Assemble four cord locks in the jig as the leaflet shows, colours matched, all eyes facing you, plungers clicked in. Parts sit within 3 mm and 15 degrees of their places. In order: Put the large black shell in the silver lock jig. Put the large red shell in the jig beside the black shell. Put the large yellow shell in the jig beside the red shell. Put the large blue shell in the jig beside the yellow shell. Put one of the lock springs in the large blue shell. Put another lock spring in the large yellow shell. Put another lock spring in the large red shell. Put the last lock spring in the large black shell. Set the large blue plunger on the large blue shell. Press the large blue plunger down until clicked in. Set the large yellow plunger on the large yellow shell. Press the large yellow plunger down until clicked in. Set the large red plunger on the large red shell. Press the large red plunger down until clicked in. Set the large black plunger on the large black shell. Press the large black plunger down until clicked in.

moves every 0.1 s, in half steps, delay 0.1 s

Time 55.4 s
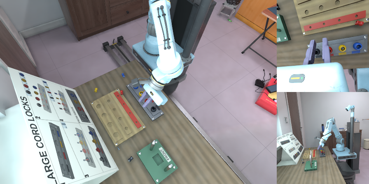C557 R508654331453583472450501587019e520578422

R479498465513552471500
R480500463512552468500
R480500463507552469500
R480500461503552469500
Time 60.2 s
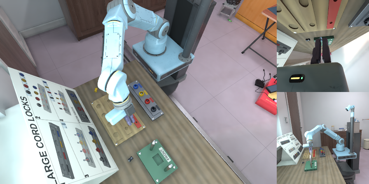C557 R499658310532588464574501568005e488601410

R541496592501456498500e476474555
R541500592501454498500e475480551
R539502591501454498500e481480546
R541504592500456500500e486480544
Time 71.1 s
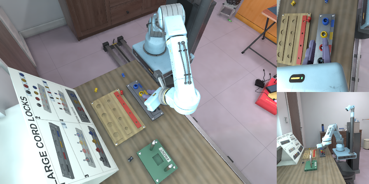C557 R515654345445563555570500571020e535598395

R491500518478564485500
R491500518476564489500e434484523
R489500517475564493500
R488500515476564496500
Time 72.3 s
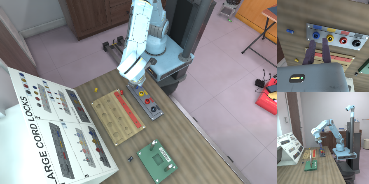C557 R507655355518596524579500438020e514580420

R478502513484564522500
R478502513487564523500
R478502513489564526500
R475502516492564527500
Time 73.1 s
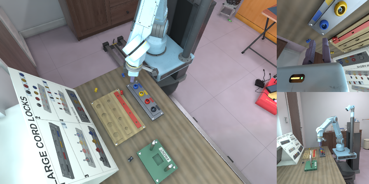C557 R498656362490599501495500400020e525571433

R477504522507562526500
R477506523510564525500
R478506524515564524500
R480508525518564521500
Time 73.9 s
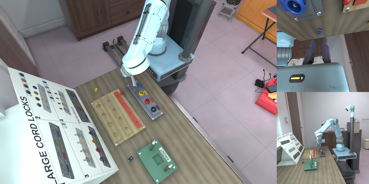C557 R489659373474588540416499446020e530577420

R494516511509522503500
R497510508
hold
hold
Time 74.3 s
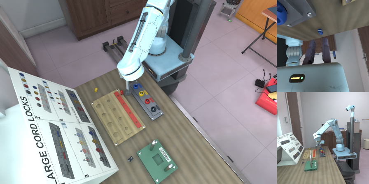C557 R487662375479584550408500462020e529580415

R500500500500500500500
R500502500
R497514503
R493528508499500502500
R495530509
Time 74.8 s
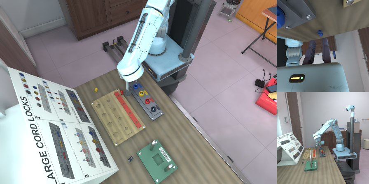C557 R487664376479584550408499462020e529581415

R498524506
R499520504
R499516504
R501510503
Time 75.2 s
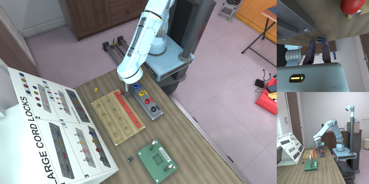C557 R486669377478584550407499462020e529582413

R502504501500500500487
hold
hold
hold
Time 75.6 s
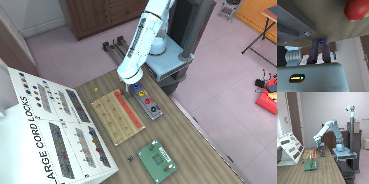C557 R486670377478584550407499462012e529582413

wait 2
R500498500
R500488500498500499500
R501476498496500499500
R504472495488496493500
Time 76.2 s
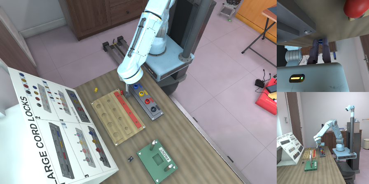C557 R486669377479584550407499462011e529581413

R509474488474492489500
R515476482462488482500
R519476477452484474500
R520478473448482468500
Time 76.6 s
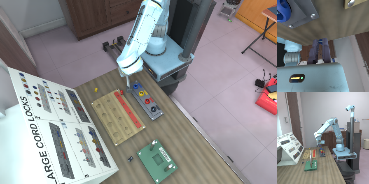C557 R488663375483593533410499457011e528576422

R523482472447482466500
R525486471447482464500
R525484471446480461500
R525484471447480459500
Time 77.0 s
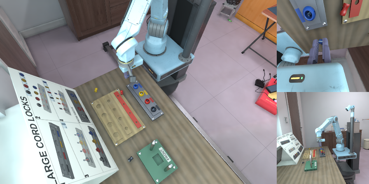C557 R493659369505600493416500446011e524570436

R525486473449482458500
R527490474450482456500
R526492475451482454500
R523494478456484456500
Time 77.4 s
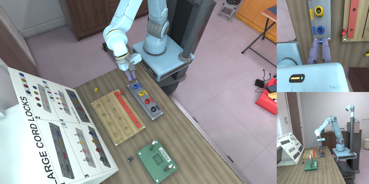C557 R498656363535585460425500434011e517569442

R518500481465486462500
R513508488474490471500
R506514494485494482500
R503508497493496491500
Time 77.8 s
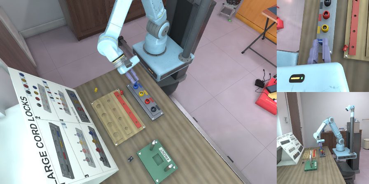C557 R502657359559559445432501427011e506573439

R501504498
R500500500500500500500
hold
hold
R500504500
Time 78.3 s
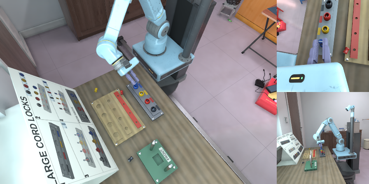C557 R502658359562555444433501426011e504574438

R498508499499500502500
R498510499
R500510500
R500512500
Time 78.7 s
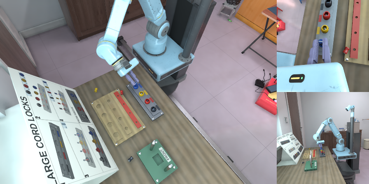C557 R502659359562556444433500426011e503575437

R500512500
R500510500
R500510500
R500510500
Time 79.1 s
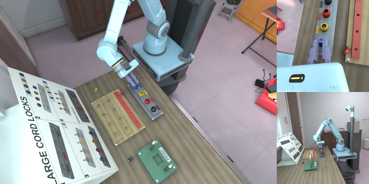C557 R502662359562556444433500426011e502576436

R500514500
R499518502
R499518502
hold
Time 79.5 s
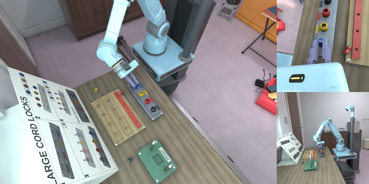C557 R502662359562554444433500426011e501576436

R501502498502500501500
R501502498503500503500
hold
hold
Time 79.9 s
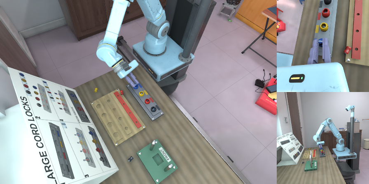C557 R502662358562554444433500426011e501576436

R500502500
hold
R500500500
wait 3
R500500500500500500510
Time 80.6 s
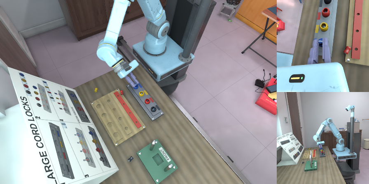C557 R502662358562556444433500426011e502576436

R500502500500500500507
R502502501
hold
hold
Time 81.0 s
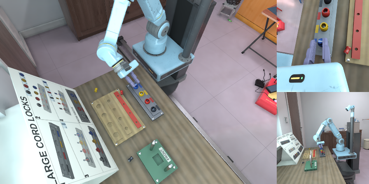C557 R502662358562555444433500426018e502576436

R499500497
R499498497
R499492497
R500486500
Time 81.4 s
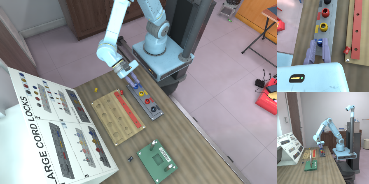C557 R502662358562556444433500426018e502576436

R500484500502500501500
R501486503
R512492509503500503500
R520500516504500506500
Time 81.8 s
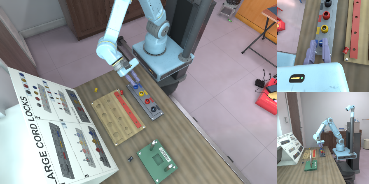C557 R502659358561556445433500426018e503575437

R515504512
R503508503
R500510500
R500512500
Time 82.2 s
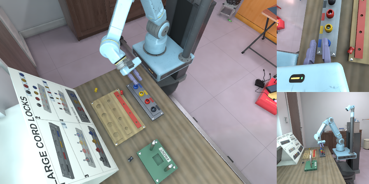C557 R505660360560559446433500426018e506573439

R500516500
R498520499
hold
R500516500
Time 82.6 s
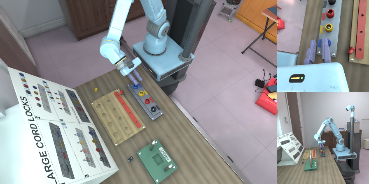C557 R505660360560558445433500426018e505574438

R500506500
R500496500
R499486497503498503500
R496476499505492504500
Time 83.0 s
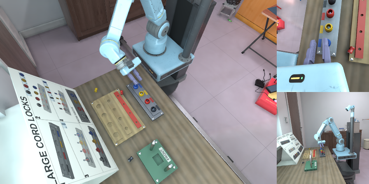C557 R504660361560558445433500426018e506573439

R488474504509482510500
R478478507513468517500
R471484509515456524500
R462490510516448531500
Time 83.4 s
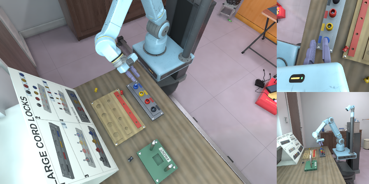C557 R501654361563568461447500415018e506573439

R458494510513446535500
R457498508510444536500
R457500508506444536500
R457500506503442539500
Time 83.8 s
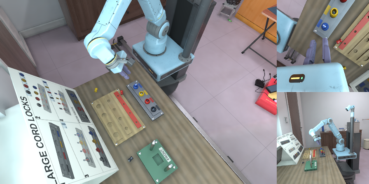C557 R492653364552585492485500401018e504576433

R456500505498444540500
R456504503494444538500
R455504501489444536500
R456504499487444536500
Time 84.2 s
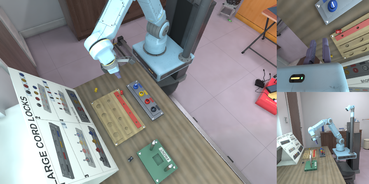C557 R484653365529595507521500402018e505577430

R456506499483444534500
R456506497479442533500
R456506497475444529500
R457508495471444528500
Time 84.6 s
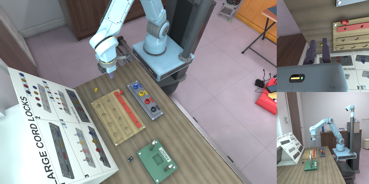C557 R473654365499600500563500423018e507575433

R460508494468444524500
R463508491466444522500
R463512491464446517500
R467514490464446512500
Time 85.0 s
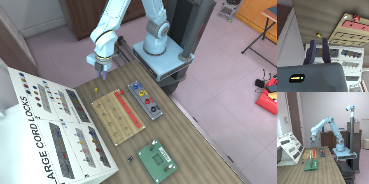C557 R464656363486595473589500455018e507572441

R470518489467450509500
R476520489470458506500
R482524491477470504500
R489520494485484501500
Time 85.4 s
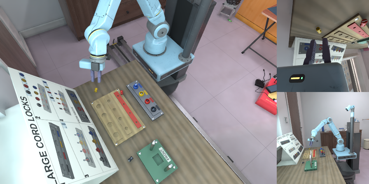C557 R459659361492587451599500485018e496574449

R497512497492492499500
hold
hold
R500502500
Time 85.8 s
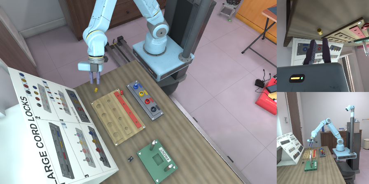C557 R457662361496583445600500493018e490576452

R500504500
R499516496500502500500
R499528491
R499530491
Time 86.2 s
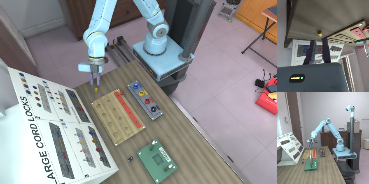C557 R457664360495583445600500492018e489577451

R500526494
R499522496
R499516496
R499510497
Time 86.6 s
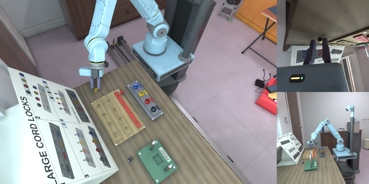C557 R457669359495583445600500492018e486579449

R498504499500500500488
hold
hold
hold
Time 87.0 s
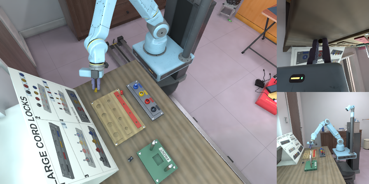C557 R456670358495583445600500492012e486580448

hold
hold
R500498500
R500488500
R502476501502504501500
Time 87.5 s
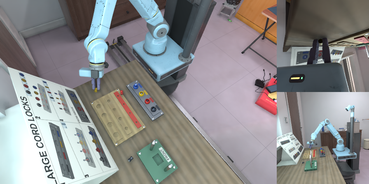C557 R456670358495583445600500492011e486580448

R508472501509512499500
R515472499518522498500
R523474500525534496500e566480465
R532476501532546493500e563486461
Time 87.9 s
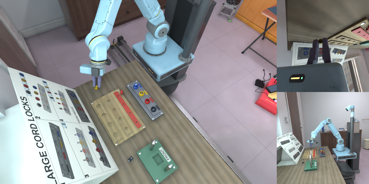C557 R459664358491588453598500480011e494576445

R533480502536552490500
R538482501535552485500
R538486501534552483500
R540488500533552480500
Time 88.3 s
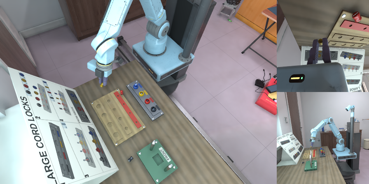C557 R466660358487596476587499450011e505574436

R543490499530550477500
R543490499527552474500
R544492497524552470500
R546492496521552467500
